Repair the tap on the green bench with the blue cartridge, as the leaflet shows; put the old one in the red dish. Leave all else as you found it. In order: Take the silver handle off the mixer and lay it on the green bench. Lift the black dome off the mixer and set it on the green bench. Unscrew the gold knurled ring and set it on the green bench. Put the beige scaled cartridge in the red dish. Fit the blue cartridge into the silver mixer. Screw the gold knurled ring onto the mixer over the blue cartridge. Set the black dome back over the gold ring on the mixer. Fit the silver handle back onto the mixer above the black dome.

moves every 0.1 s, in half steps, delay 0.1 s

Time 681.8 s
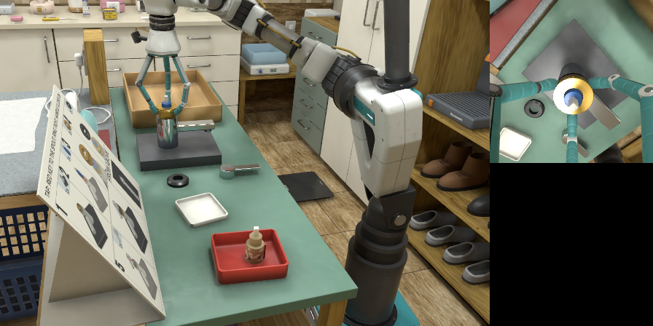C529 R454613520500600500585500553048t500473698i527517698m473517699e499562597

R502500500
hold
R500504498i463482485
hold
R498502500i464483486
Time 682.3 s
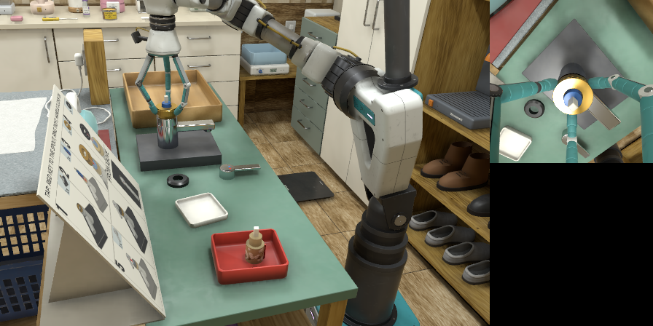C529 R454613520500600500585500553048t500472698i527517698m473517698e500563597

R500502500
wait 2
R502500500
hold
R500500500i463482486m537483486
R500498502
hold
R502500500
hold
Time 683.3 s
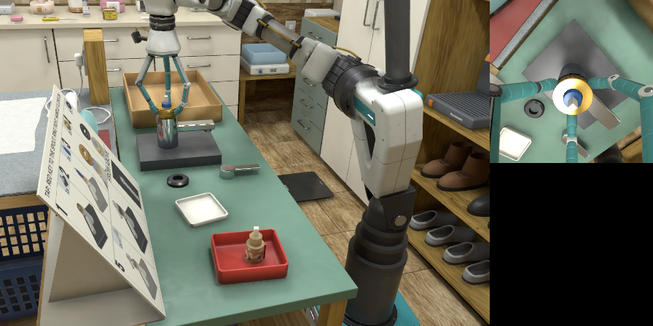C529 R454613521500600500585500553048t500472698i526517698m473517698e500563597

R502502498
R502502500
R502500502
R499498504
hold
R501496504
R504496503
R504498501
R504500501
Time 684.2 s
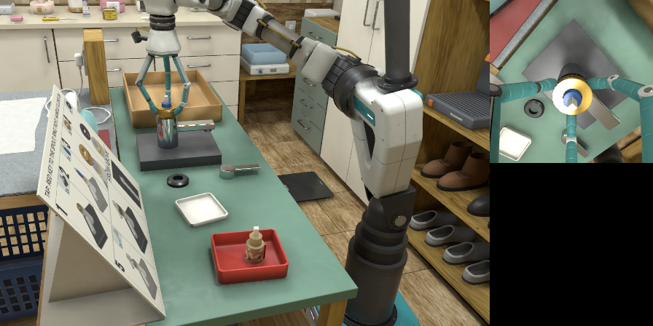C529 R454613521500600500585500553048t500472698i526517698m472516699e500563597

R504502501
R504504501
hold
R502502502
R503500505
R506498501
R506500499i465482486m538485486
hold
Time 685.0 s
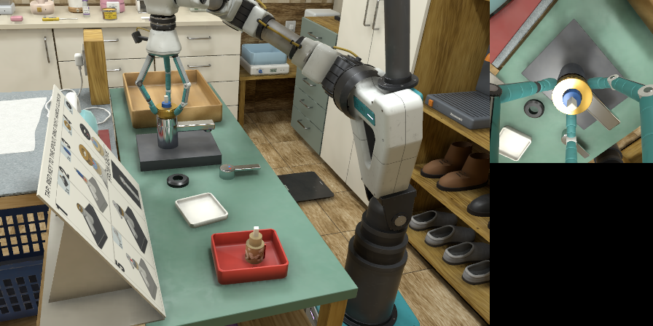C529 R455613521500600500585500553048t500471698i526516698m473516698e500563598

R504502499
hold
R506502501
R508500501
R506500499
R505500497
hold
R505502497
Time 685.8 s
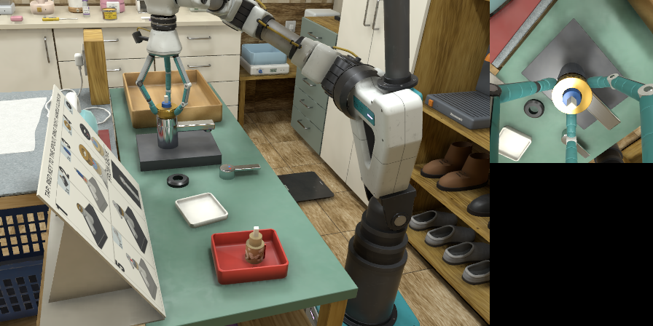C529 R455613521499600500585501553048t500471698i527515698m473516698e500563598

hold
hold
R507500497i464484487
hold
R505500497
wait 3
R505498497
R505498495
hold
R505500497t500520495i463485487m536484487
R503500496
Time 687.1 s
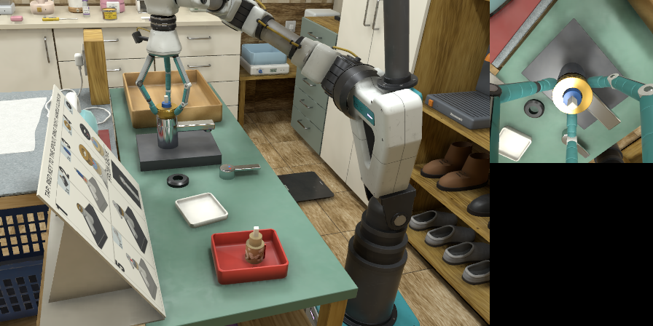C529 R455613520500600500585500553048t500471698i527516698m474516698e500563597

R503502496
hold
R505500493
R503498494
R503500496
R502500498
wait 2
R503500496
R501498492
Rm536482487
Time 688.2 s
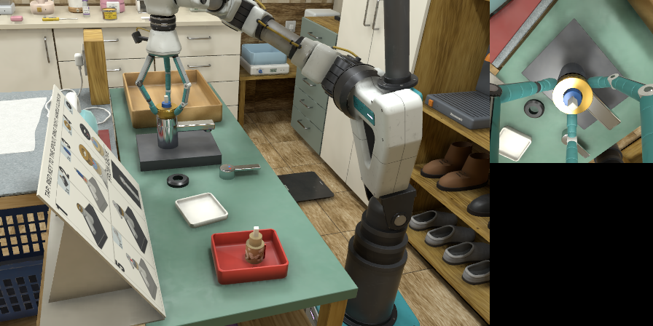C529 R455613520500600500585500553048t500472698i527516698m474516698e499563597

R501496492
R501494494
R501496496
R502498498
R502500498
hold
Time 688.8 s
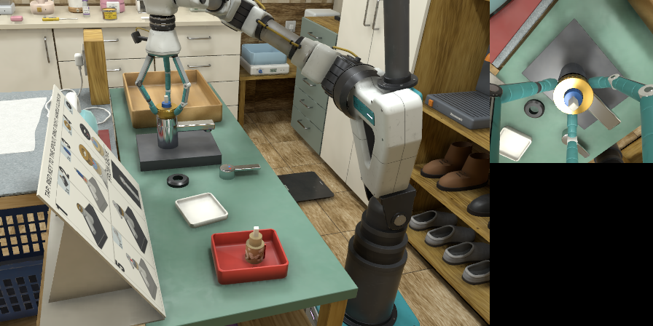C529 R454613520500600500585500553048t500472698i527517699m473517698e499563597

R503502496
R501502494
R499500494
R499498496
R500498498
R502498500
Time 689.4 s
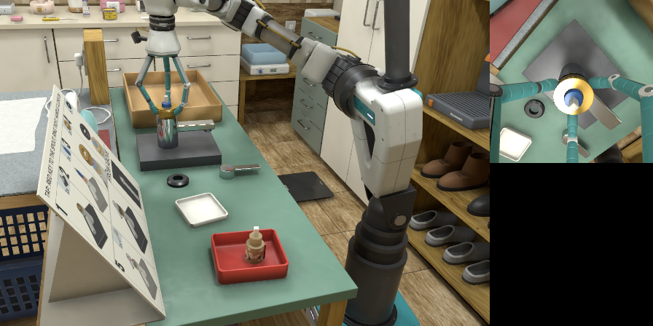C529 R454613520500600500585500553048t500473698i527517698m473517698e499563596

R502500500
hold
R500502498i462483486m535482487
R498500498
R496498497
hold
R496494499
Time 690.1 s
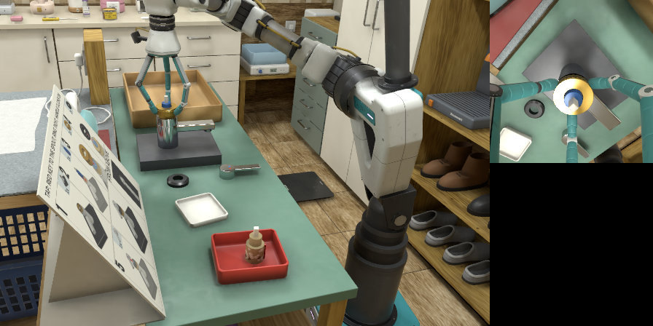C529 R454613520500600500585500553048t500473698i526518698m472517698e499564596

R502496500
hold
R504498501t500516496i464480486m537482487
R502500500
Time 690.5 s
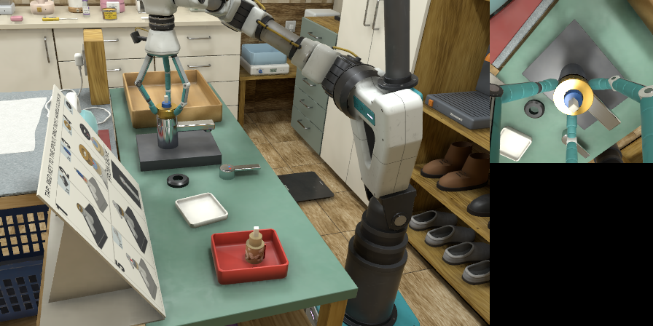C529 R454613520500600500585500553048t500473698i526518698m472517698e499564597

R502502500
R500502498t500518495m538483486
R498502500
R496500499
R500496502
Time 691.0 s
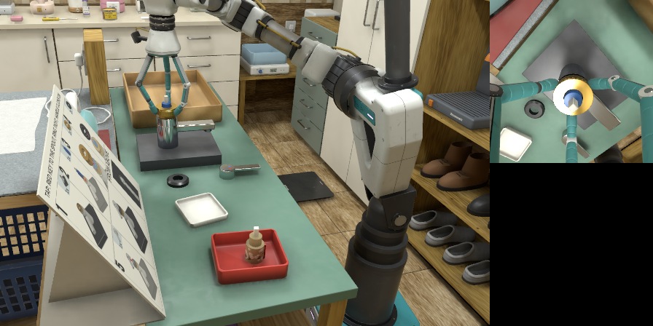C529 R454613521500600500585500553048t500473698i526518698m472517698e499564597

R504498501
hold
R504500501
R502502500m538484487
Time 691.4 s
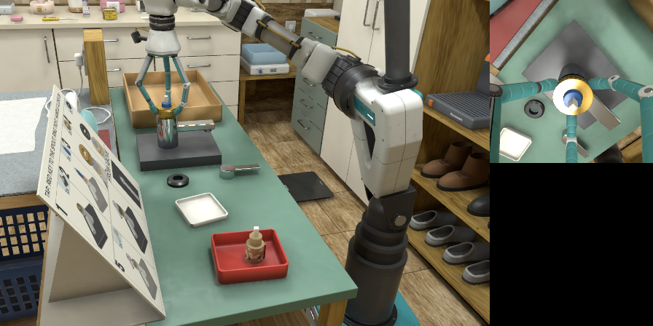C529 R454613521500600500585500553048t500473698i526518698m472517698e499564597

hold
R502500502
R504498503
R504500501
Ri465481486m539485486
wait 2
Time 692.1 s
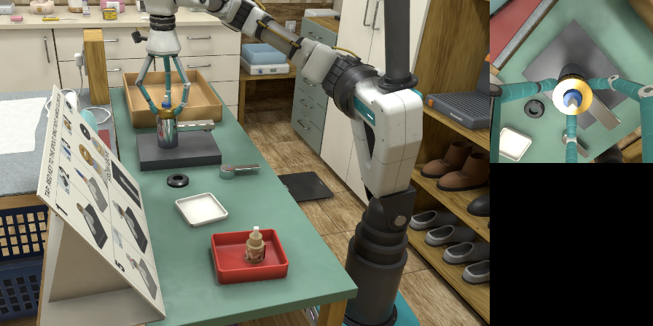C529 R454613521500600500585500553048t500472698i526517698m472517698e499564597

R504502501500546500500
R504502503500592500500e507488503
R504502503500626500500
R502500502500638500500
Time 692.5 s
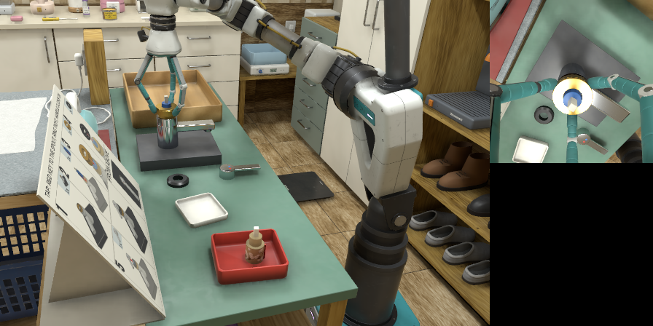C529 R454613521499600500599501515048t500472698i527516698m473517698e500562598

R504500503500642500500e512478502
R504500503500642498500
R504500501500642500500e512476500
R504500501500642500500
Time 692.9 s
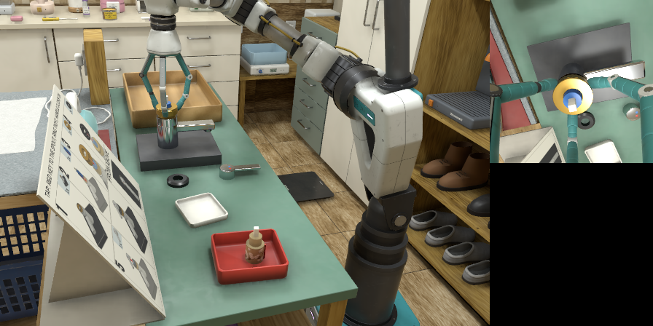C529 R454613521500600500578500437048t500472698i527516698m473518698e502558598

R504500501500642500500i464483486m538482486e512478500
R504500501500642500500
R504500499500642500500e513476498
R504500499500642500500e515472497
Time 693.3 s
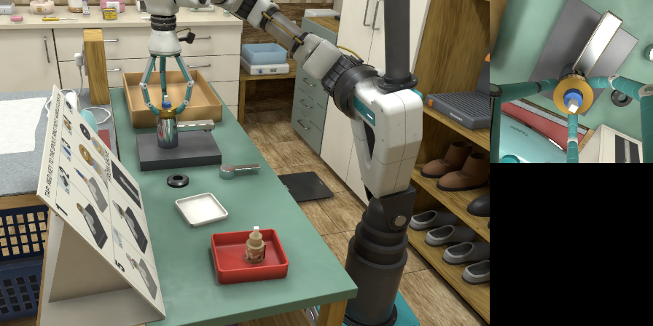C529 R455613521500600500506500400048t500472698i527516698m474518698e504554597

R504500499500642500500
R502500498500642500500e515470495
R502500498500642502500i462484486m536482486
R502500498500642502500
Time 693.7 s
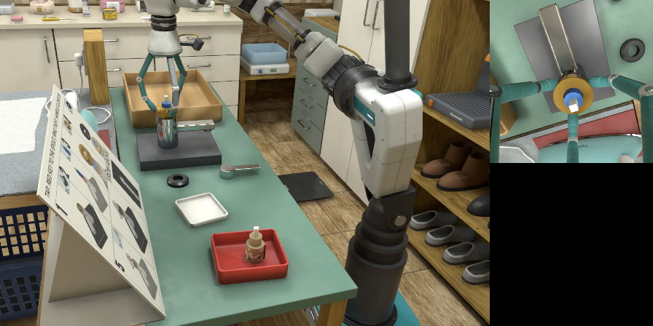C529 R455613521500600500430500429048t500472698i528516698m475518698e507548596

R503500496500642502500e516472493
R500500498500642500500
R500500498500642500500i461486486m535481486e517466487
R500500498500642500500e507484493
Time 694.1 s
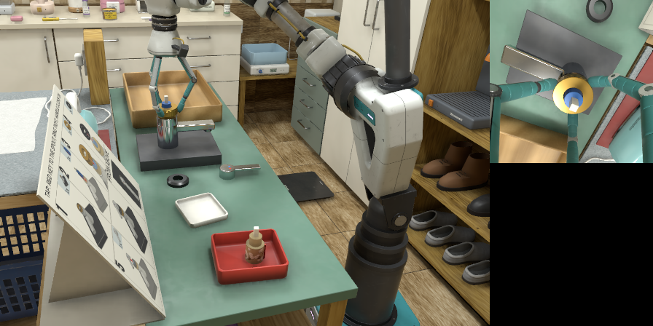C529 R455613521500600500400500504048t500472698i528516698m474517698e510543595

R500500498500642502500
R500500498500642502500e498504502
R500498500500642502500
R500500500500634500500
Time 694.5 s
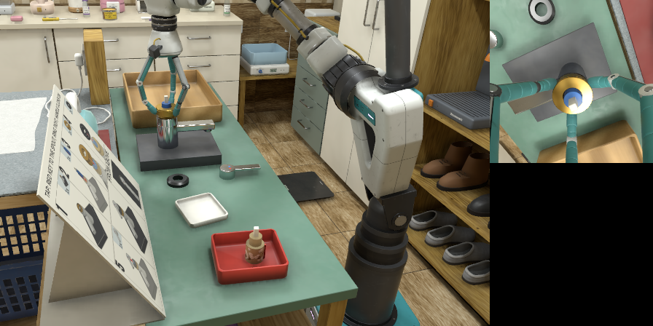C529 R455613521500600500436500577048t500471698i527516698m474516698e511541594

R500498500500596500500
hold
hold
hold
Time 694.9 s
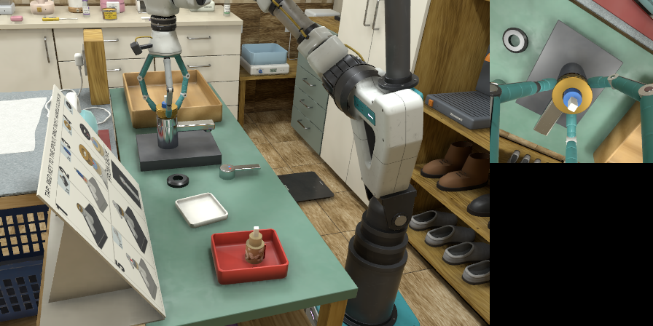C529 R455613520500600500473500596048t500471698i527516698m473515698e512540593

hold
hold
R502496498500500500500
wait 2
Ri462485486m536484487
R502496498500500500500
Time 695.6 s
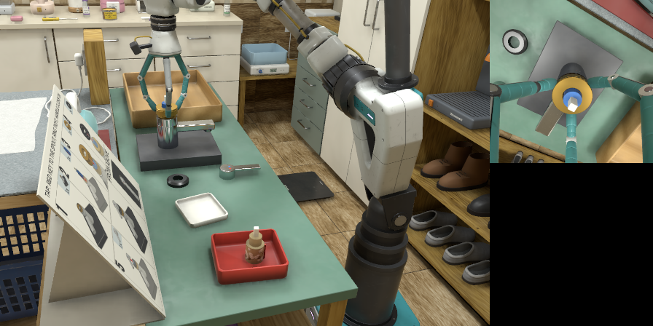C529 R455613520501600499474501597048t500471698i527516698m473516698e512540593

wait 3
R502498500502498502500t500514497i473489492m526488492
R502500500t500504499i492497498m508496498
R502500500502496500500t500499500i501500500m500501500
R502502500502490500500t500499500i501501500m499501500
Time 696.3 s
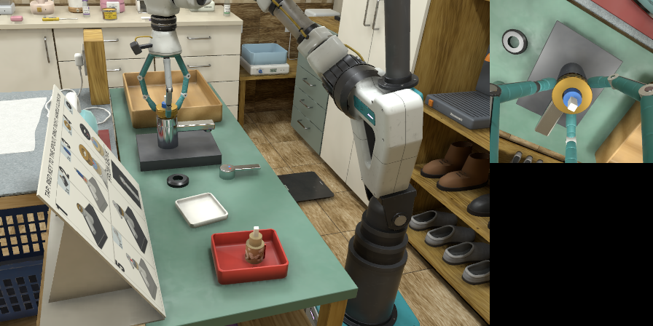C529 R455613521500600500473500596051t500469699i528516698m472516698e512540593

R504506501502452500500t500499500i501501500m499502500
R504512503500410500500t500499500i502502500m499502500e485532515
R504510503500378500500t500499500m498502500e483538517
R504504501500366500500t500499500m499500500e481538515
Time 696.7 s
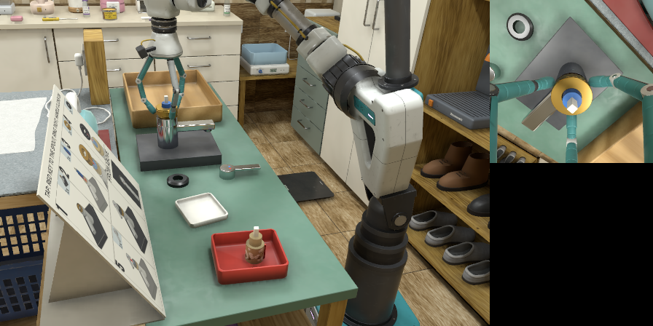C529 R455615521500600500436500577056t500467699i530518698m470518698e510543595

R504500499500362500500i499500500
R504498499500360500500e482536511
R502498498500358500500t500499500i500499500
R502498498502358500500
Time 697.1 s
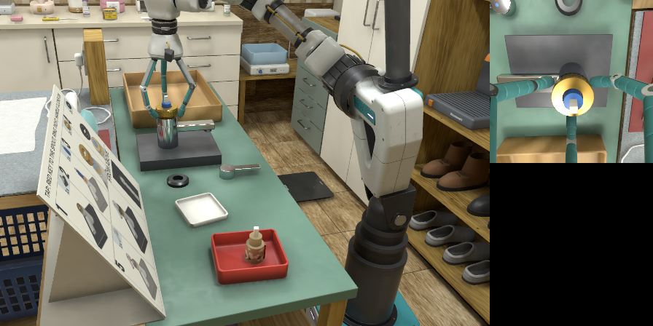C529 R455615521500600500400500505057t500466699i530519698m470518698e507549597

R502498498502358500500e485530505
R502498498502358500500
R502496498500358500500
R502496498500360500500e485530503
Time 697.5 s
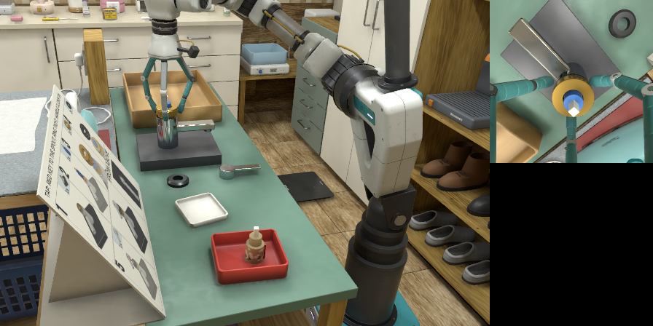C529 R455615521500600500429500429057t500465699i530517698m470517698e505554598

R502498498500360500500t500499501i500501501m499501501
R502498498502360500500i501501501
R503498496502358500500t500499501e486530501
R502498498502358500500t500499500
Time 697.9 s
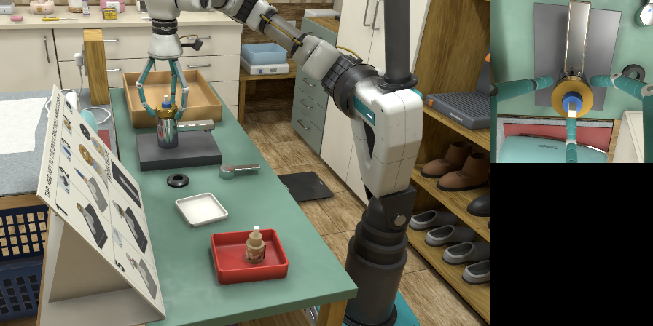C529 R455615521499600500504500400060t500464700i531518699m468518699e502559598

R502498498500358500500e488524500
R502498498500358498500
R502496498500358500500
R502498498502360500500e490526500
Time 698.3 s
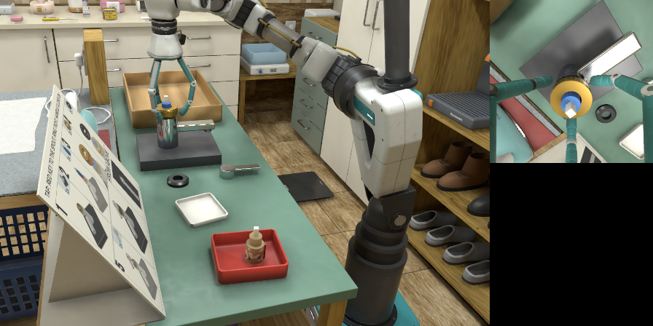C529 R455615521500600500577500436060t500463700i531518699m468519699e500563598

R504498499502360500500
R502498498502360500500e492520500
R503498496500358500500
R502498498500366500500
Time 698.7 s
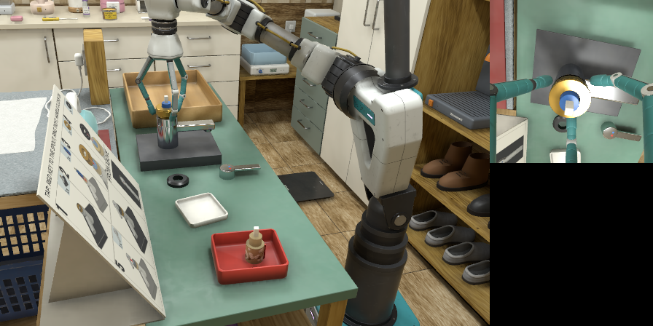C529 R455615521500600500599500514060t500463700i531518699m469519699e499567598

R502496498500404500500
hold
R502498498500482500500
hold
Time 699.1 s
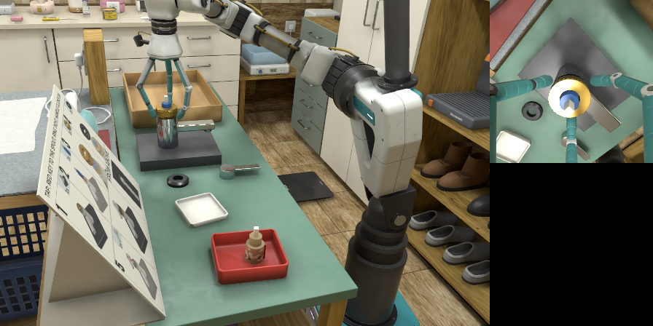C529 R455615521500600500585500553060t500463700i531518699m468518699e498569598

hold
hold
Rt500506500i496497500m504497500
Rt500511500i491494500m509494500
R502496498500502500500t500504499i495497499m505497499
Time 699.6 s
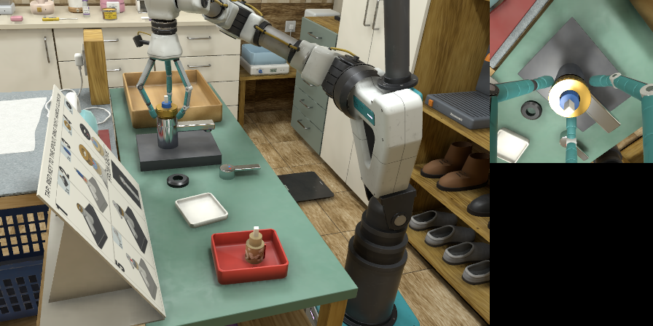C529 R455615521500600500585500553051t500467700i527515699m472516699e498569598

R504496499500510500500t500511496i487493496m514492496e502496500
R504496499500546500500t500522493i475486491m526484491e506490503
R504496499500590500500t500527492i469482489m532481488
R504494499500622502500e510480502
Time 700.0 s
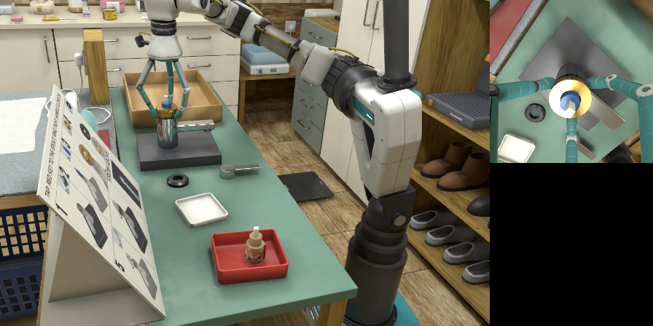C529 R455616521500600500594500533045t500469698i524514698m476515699e498568598

R504492501500636502500m529481489
R502492500500640502500i469486489m527478489
R502492500500642500500i470486489e512478502
R502492500500642500500m527477488e512476502
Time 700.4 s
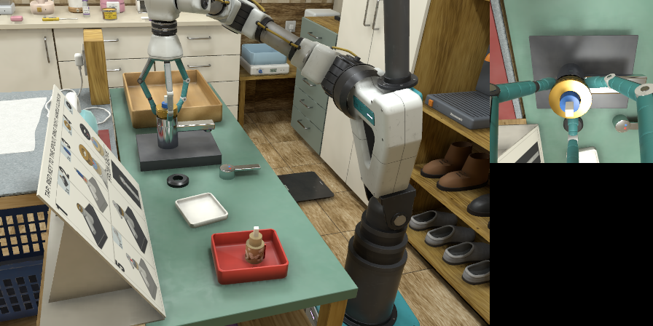C529 R455616521500600500589500455045t500470698i524513698m476517699e500565598

R502492500500642500500e510476500
R502492500502642500500e510478500
R502492500502642502500m527476488e512476500
R502492500502644500500e511476498
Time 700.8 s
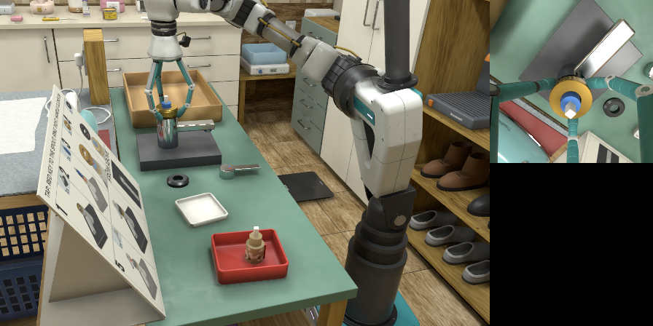C529 R455616521500600500527500404045t500470698i525513698m476517698e502560598

R504492501500644500500t500524493i469485488m526474488e511476498
R502492500500644500500e509476496
R504492503502642500500e511474496
R504492503502642500500i469485488m525473488e511472494
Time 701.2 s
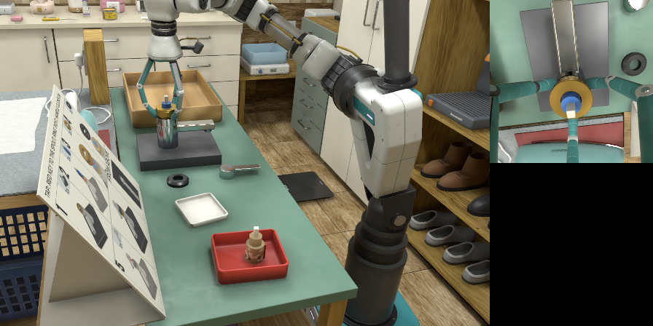C529 R455616521500600500447500415045t500470698i525513698m476517698e504556598

R504492503502642500500e513474496
R504492503500644500500e513472494
R504492503500644500500e513472494
R504492503500644500500e514470492
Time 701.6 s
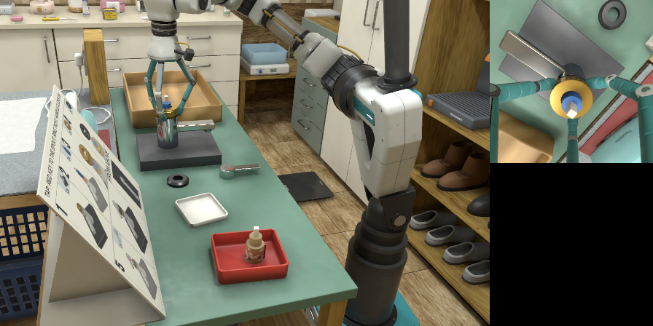C529 R455616521500600500402500483045t500470698i525513698m476516698e506551597

R504492503500642500500i468486488m524472488e512474492
R506492501500642500500e514470490
R506492501500638500500e514470488
R506492501500612500500
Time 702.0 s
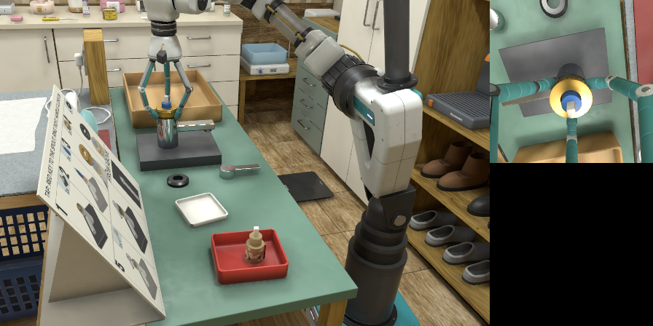C529 R455616521500600500420500561045t500470698i525514698m476514698e509545596

R506492501500584500500
R506492501500562500500
R506492499500552500500
R506492499500548500500
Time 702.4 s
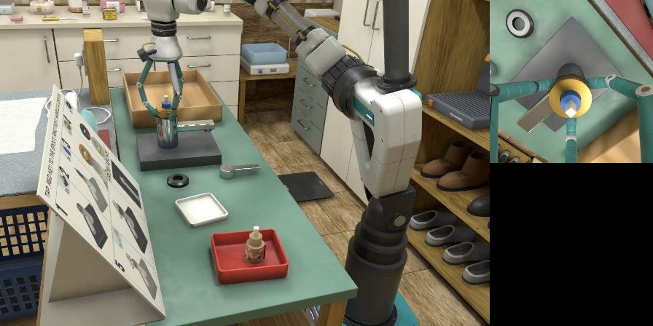C529 R455616521500600500453500588045t500469698i525514698m476514698e511543595

R506492499500544500500
R506492499500532500500e503490494
hold
hold
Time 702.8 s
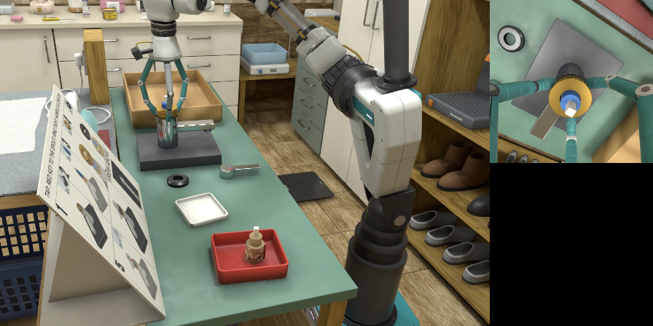C529 R455616521500600500472500596045t500469698i525513698m476514698e511541594

hold
hold
R504496499
hold
Rt500525493m524474488
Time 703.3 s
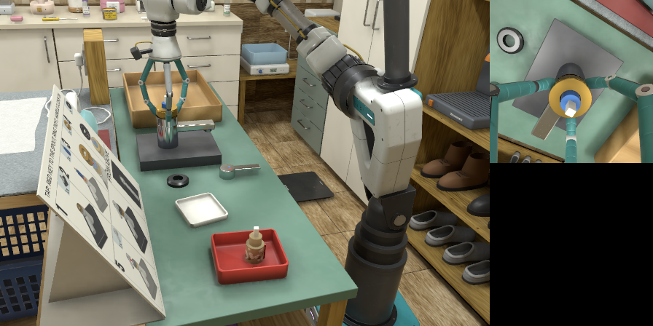C529 R455616521500600500473499596045t500469698i525513698m475514698e511541594

hold
R502498498
hold
hold
hold
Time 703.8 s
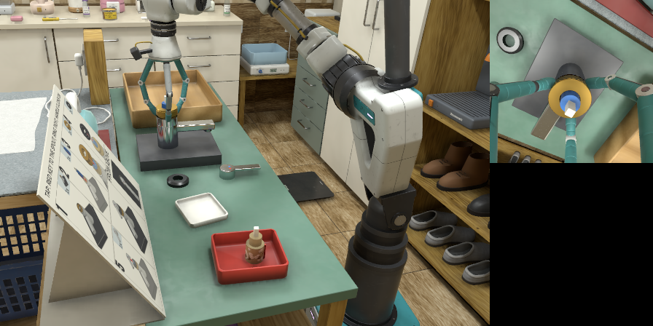C529 R455616521500600501472499596045t500469698i524513698m475513698e511541594

R506494499t500517496i479490493m519484493
R506492499t500505499i494497499m505494499
Rt500499500i501500500m499500500
R506492499500492500500t500499500i501501500m499500500
R505486497500454500500t500499500m498501500
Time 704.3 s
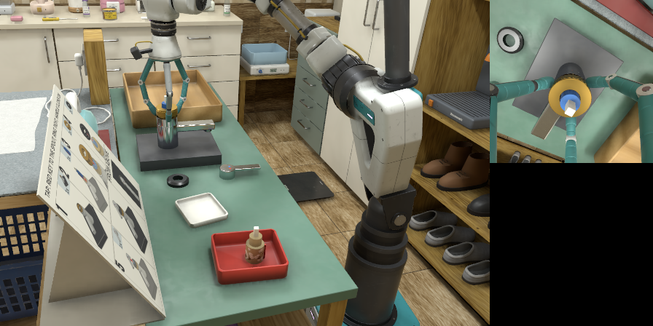C529 R455616521500600500472500596050t500466698i527515699m473514699e511541594

R503482494500410500500t500499500i500501500m498501500e486524508
R503484496500378500500t500498500i500499499m498501500e484528509
R503490496500364500500e482534511
R502496498500360500500t500500499e482536511
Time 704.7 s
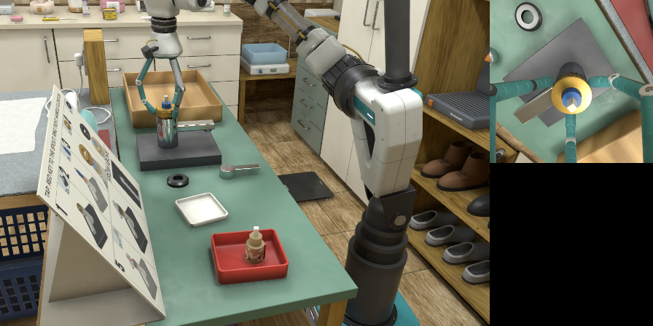C529 R455614521500600500422500562055t500464698i529517698m471516699e509545595

R502498498500360500500t500501500
R502498498500360500500i499498499
R502498498500358500500t500501500e482534507
R504498499502358500500
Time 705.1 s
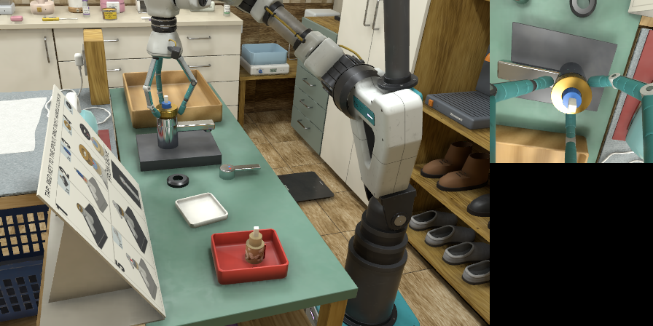C529 R455614521500600500401500485054t500466698i529516698m471516699e506551597

R502496498502358500500
R502496498502358500500i498498500e485528503
R502498498500358498500
R502498498500360500500
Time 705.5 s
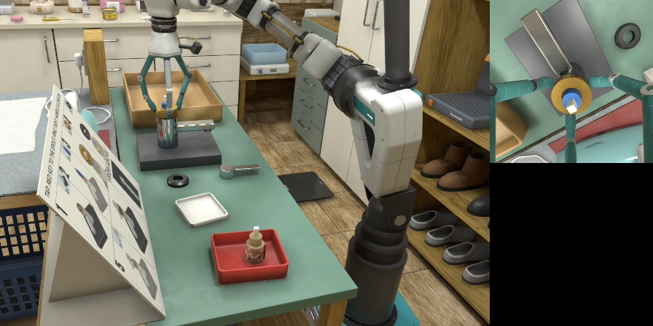C529 R455614521500600500445500416054t500466698i529516698m471516699e504555597

R504498499500360500500i498498500e485532503
R502498498500358500500
R502496498502358500500e486524497
R502496498502358500500
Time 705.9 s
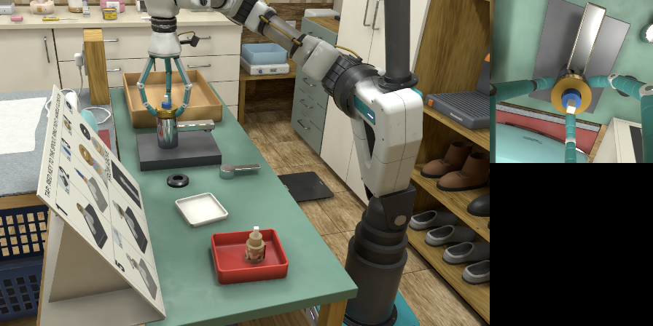C529 R455614521500600500525500403054t500466698i528515698m470516699e501560598

R502498498502358500500e488526500
R502498498500358500500
R502498498500360500500e489524502
R502498498500360500500i498499500
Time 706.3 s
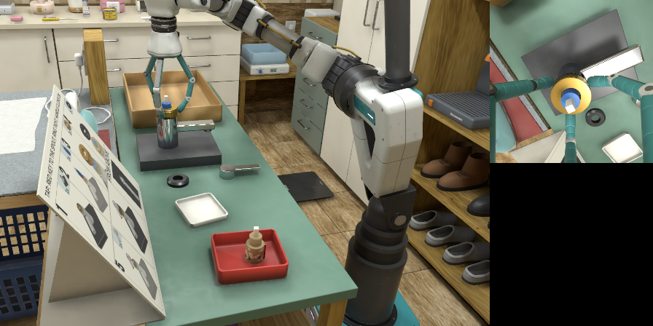C529 R455614521500600500588500453054t500466698i528515698m470516699e499564598

R502498498500358500500e492522501
R502498498500358500500e498506500
R502496498500366500500e502498500
R502496498500404500500
